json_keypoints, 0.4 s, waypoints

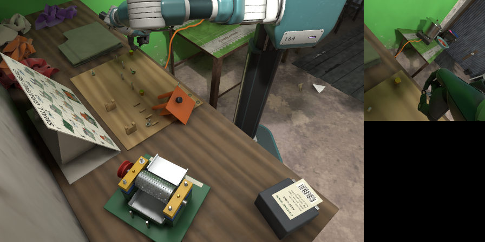R -173 -566 883, 0 1 -100, -77 64 1, 4, tips 18 33 106, 19 59 108, 7 45 63, -10 42 57, -22 41 52. Base. Camera 838 -439 1556, -64 4 -77, 8 100 -2
{"arm": {"points": [-172.4, -566.4, 1003.2, -163.7, -573.5, 883.2, -181.9, -558.1, 883.3], "thumb": [17.5, 33.0, 106.5], "index": [18.7, 59.1, 107.7], "middle": [6.6, 44.5, 63.0], "ring": [-9.6, 41.9, 56.6], "little": [-21.8, 41.4, 51.6]}, "base": [0.0, 0.0, 0.000]}

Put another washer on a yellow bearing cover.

{"arm": {"points": [-55.0, -569.3, 1042.6, -46.6, -572.8, 922.6, -64.9, -564.6, 922.7], "thumb": [17.9, 37.9, 104.2], "index": [19.2, 54.8, 105.9], "middle": [6.6, 44.9, 62.6], "ring": [-10.6, 42.7, 55.7], "little": [-21.7, 42.3, 50.7]}}
